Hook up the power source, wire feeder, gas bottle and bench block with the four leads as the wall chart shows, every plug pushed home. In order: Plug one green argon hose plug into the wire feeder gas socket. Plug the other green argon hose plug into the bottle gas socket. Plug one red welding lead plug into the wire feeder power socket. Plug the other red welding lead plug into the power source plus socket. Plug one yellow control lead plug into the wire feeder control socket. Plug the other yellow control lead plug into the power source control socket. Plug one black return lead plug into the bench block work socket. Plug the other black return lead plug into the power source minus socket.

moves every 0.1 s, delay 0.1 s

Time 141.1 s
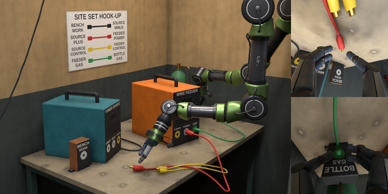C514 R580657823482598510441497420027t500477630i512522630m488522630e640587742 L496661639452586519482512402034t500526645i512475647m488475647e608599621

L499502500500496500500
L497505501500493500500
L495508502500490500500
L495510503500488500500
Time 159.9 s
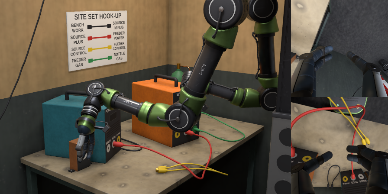C514 R544639666488599498463494407031t500476630i512524630m488524630e629598645 L441636575488599488479485403035t500526645i512475646m488474647e529593563

B502512503
hold
hold
hold
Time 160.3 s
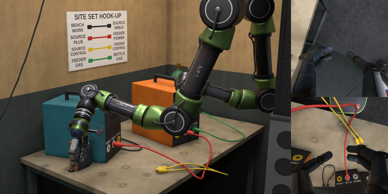C514 R541639663488599498464494407031t500476630i512524630m488524630e626598643 L438636571488598488480485403035t500526645i512475646m488474647e528593560

hold
hold
hold
hold
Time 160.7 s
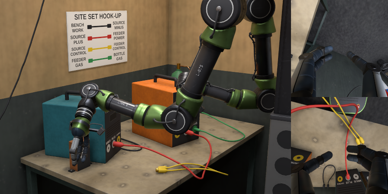C514 R541639663488599498464494407031t500476630i512524630m488524630e626598643 L439636571488598487480485403035t500526645i512475646m488474647e528593560

hold
hold
R500501499500499501500
R497503497500497501500
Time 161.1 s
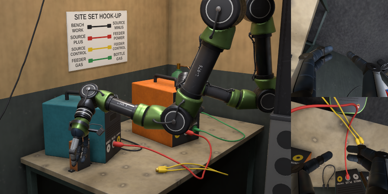C514 R541639663488599498464494407031t500476630i512524630m488524630e626598643 L438636571488598487480485403035t500526645i512475646m488474647e528593560

R494506494500495501500
R492507492500494501500
R491508491500492502500
R491509491499492502500
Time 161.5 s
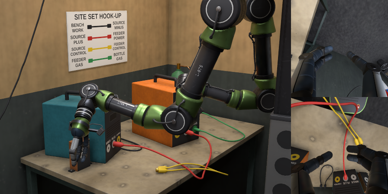C514 R539641661487599497469493405031t500476630i512524630m488524630e626598643 L438636571488598487480485403035t500526645i512475646m488474647e528593560

R490510491499491503500
R490510491499491502500
R490510490500491502500
R490510490500492502500
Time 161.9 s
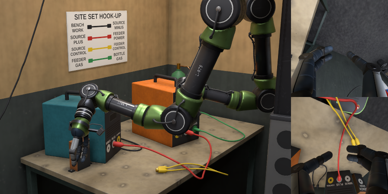C514 R535645658485599495479492403031t500476630i512524630m488524630e625598644 L438636571488598487480485403035t500526645i512475646m488474647e528593560

R491510490500492502500
R491510490500492502500
R491510490500492502500
R491510490500492502500
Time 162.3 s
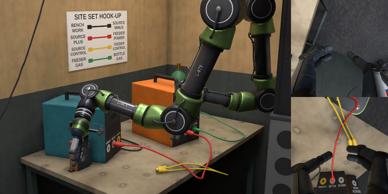C514 R531648655484599494488492401031t500476630i512524630m488524630e624598644 L438636571488598487480485403035t500526645i512475646m488474647e528593560

R492510490500492502500
R491510490500492502500
R491510489500492502500
R491510489499491503500
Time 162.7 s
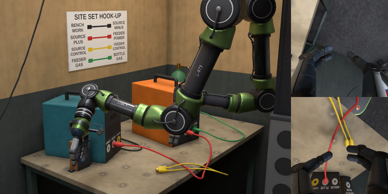C514 R528652652483598492498492400031t500476630i512524630m488524630e623598645 L438636571488598487480485403035t500526645i512475646m488474647e528593560

R491509489499491503500
R491508489499491503500
R491508490500491503500
R491509490500491503500
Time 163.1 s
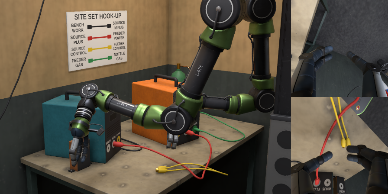C514 R525655648481598490508491401031t500476630i512524630m488524630e623598645 L438636571488598487480485403035t500526645i512475646m488474647e528593560

R492512491500492503500
R493515492500493503500
R495517494500494503500
R497518495
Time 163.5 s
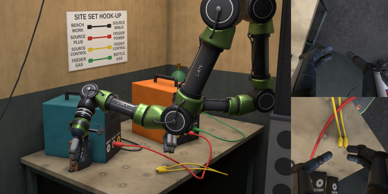C514 R522659645479597488518492402031t500476630i512524630m488524630e622598645 L438636571488598487480485403035t500526645i512475646m488474647e528593560

R499518497
R500515498499499501500
R501510499
hold
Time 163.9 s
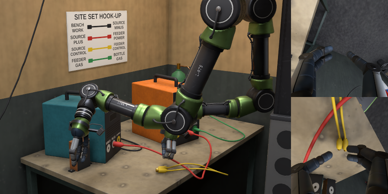C514 R521665644478597487520492402031t500476630i512524630m488524630e622598645 L438636571488598487480485403035t500526645i512475646m488474647e528593560

hold
hold
hold
R499504501501502498500
R497508502502505497500
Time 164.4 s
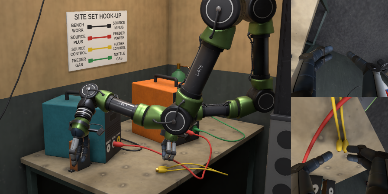C514 R521666644478597487521491403031t500476630i512524630m488524630e621598645 L438636571488598487480485403035t500526645i512475646m488474647e528593560

R494512503503507496500
R494513503503508495500
R495513503502508496500
R497513503502506496500
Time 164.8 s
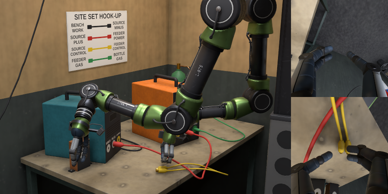C514 R519670645482598491513493401031t500476630i512524630m488524630e615599644 L438636571488598487480485403035t500526645i512475646m488474647e528593560

R499513502501504498500
R499513501
R500510503
R501508506
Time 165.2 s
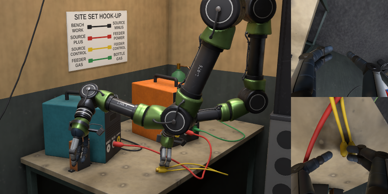C514 R518674646484598493508494400031t500476630i512524630m488524630e612599644 L438636571488598487480485403035t500526645i512475646m488474647e528593560

R500505507
R501505508
R501505509i500498501m500499500
R501507510i500497501
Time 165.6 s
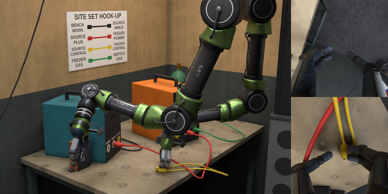C514 R518675648483598493508494400033t500476630i512526629m488525630e612599644 L439636570488598488480485403035t500526645i512475646m488474647e528593560

R501509510i500496502
R501511510i500496503
Ri500496504m500499502
Ri500497506m500501503
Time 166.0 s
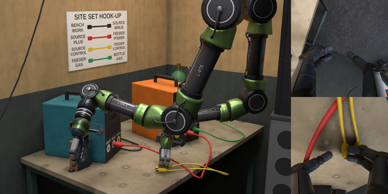C514 R517675650483598492508493401029t500476630i512522626m488521628e611599644 L439636570488598488480485403035t500526645i512475646m488474647e527593560

Ri500500508
Ri500503509m500506505
Ri500504510m500508505
Ri500506511
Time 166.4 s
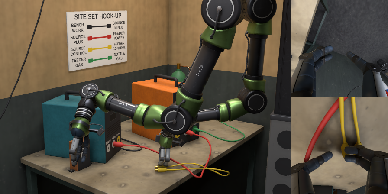C514 R517676651483598492508493401026t500476630i512519626m488518628e611599644 L439636571488598488480485403035t500526645i512475646m488474647e527593560

R503506498i500507511m500510506
R504499492i500509511m500511505
R504491486i500510511
R504484481i500512510m500506502
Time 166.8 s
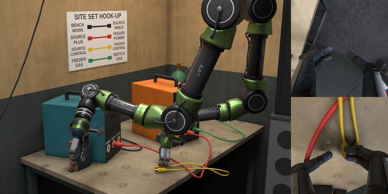C514 R518674650484598492508493401029t500476630i512518630m488526633e612599644 L439636571488598487480485403035t500526645i512475646m488474647e527593560

R503479480i500511507m500498498
R503477482i500500497m500495497
R503481486i500496494
Ri500495493
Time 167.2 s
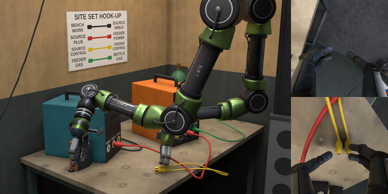C514 R518668644483598493508494400034t500476630i512528636m488525631e613599644 L438636571488598487480485403035t500526645i512475646m488474647e528593560

Ri500497496
hold
hold
R501499500
